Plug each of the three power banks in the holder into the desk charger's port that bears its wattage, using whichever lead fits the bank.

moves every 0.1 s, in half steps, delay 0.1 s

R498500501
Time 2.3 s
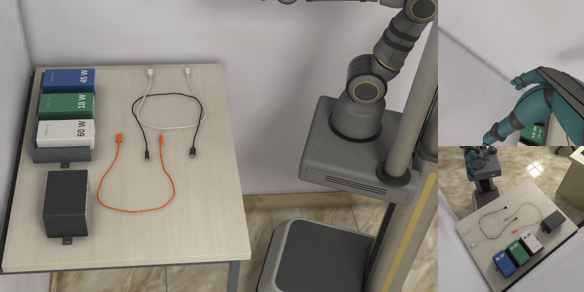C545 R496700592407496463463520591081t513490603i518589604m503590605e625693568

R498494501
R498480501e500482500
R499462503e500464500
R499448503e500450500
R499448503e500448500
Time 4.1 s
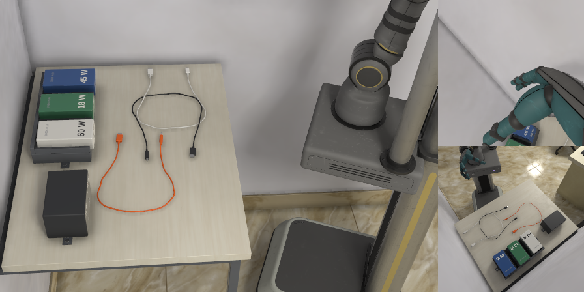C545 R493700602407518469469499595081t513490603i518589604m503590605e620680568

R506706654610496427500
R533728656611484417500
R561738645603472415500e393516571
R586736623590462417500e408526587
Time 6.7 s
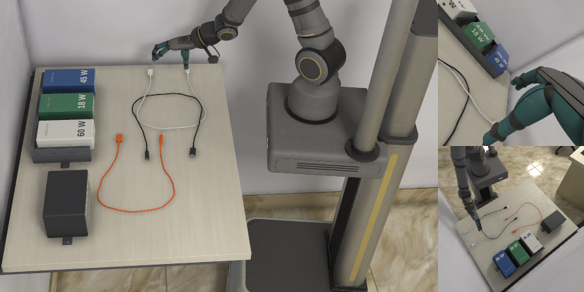C545 R471791626469594516405469499081t513490603i518589604m503590605e543688595

B530500534
B515499517
hold
hold
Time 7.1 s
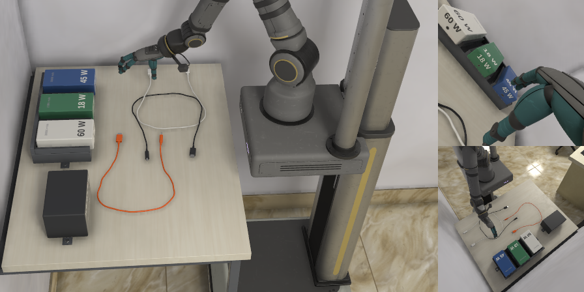C545 R452791613468594513405470489081t513490603i518589604m503590605e527688590

hold
hold
hold
Rm500497500
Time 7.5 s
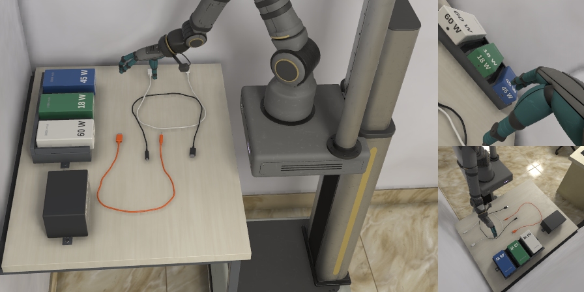C545 R453791613468594513406469489081t513490603i518589604m503590605e527688591

Ri498500500m500480498
Ri496500500m500457483
Ri495500500m501453463
Rm502469463
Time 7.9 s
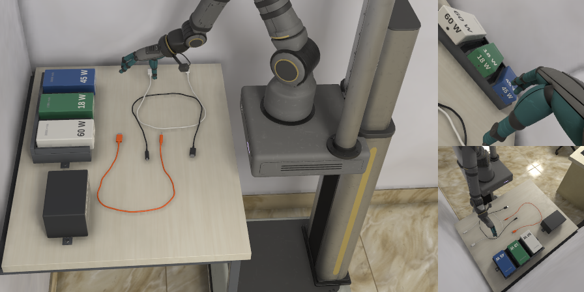C545 R453791613468594513406469489076t513490603i516589604m503568602e527688591

Rm502488476
hold
Rm500499495
Rt500501501i500498501
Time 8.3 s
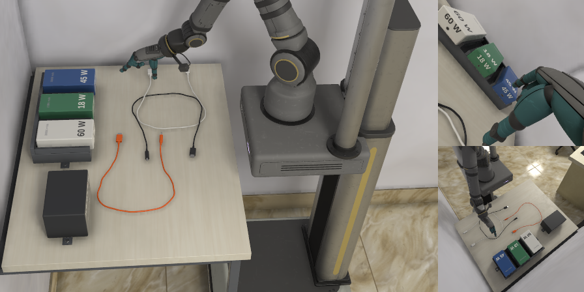C545 R453791613468594513406469489060t513490603i513587604m505537566e527688591

R496502491502500498500t500507501i500493500
R492504477503502495500t500510499i500488493
R483510450506504491500t500512494i500488489
R477516427509504484500i500490487
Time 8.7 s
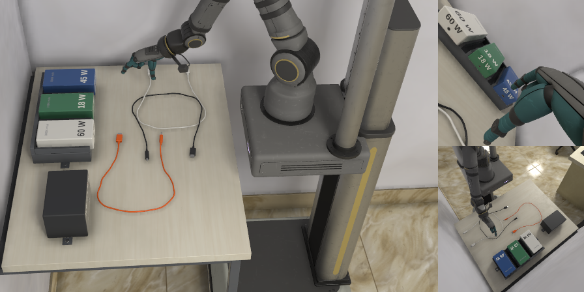C545 R453791612469594513405470489051t513494604i513579604m505537563e527688590

R471522404511506480500i501491492
R469528394512506478500t497499492i501490496
R468532388512506478500i501494499
R468536390513506479500t499500488i501495500
